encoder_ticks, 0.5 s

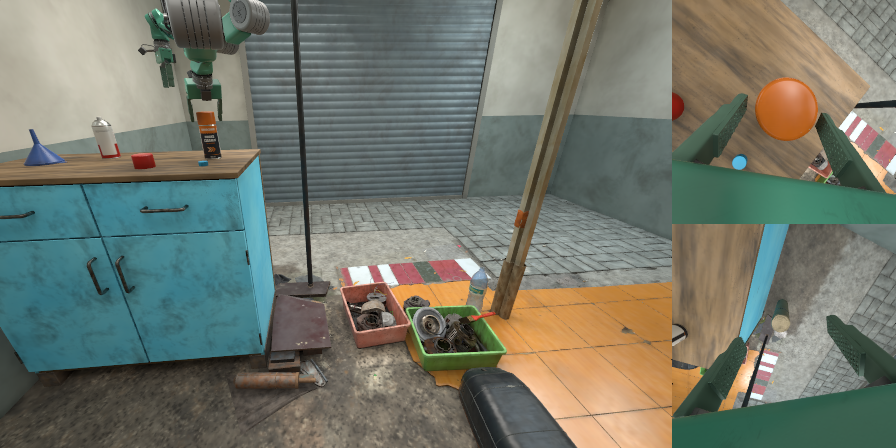R joints 33 -26 83 53 130 139 -120, 391 -473 1207, 5 3 -100, 58 -82 0, 104. L joints -72 -48 40 103 153 79 -13, 137 -132 1073, 22 -43 -87, -89 -45 0, 88. Torso joints 576. Base. Camera -254 1060 1128, -8 -91 -40, -100 9 -1
2419,1748,2994,2652,3524,3631,681,104,1224,1505,2508,3220,3784,2950,1904,88,576,0,0,2048

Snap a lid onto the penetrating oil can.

2311,1540,2900,2934,3652,3515,898,98,1319,1329,2510,3398,3747,2986,1851,95,576,0,0,2048
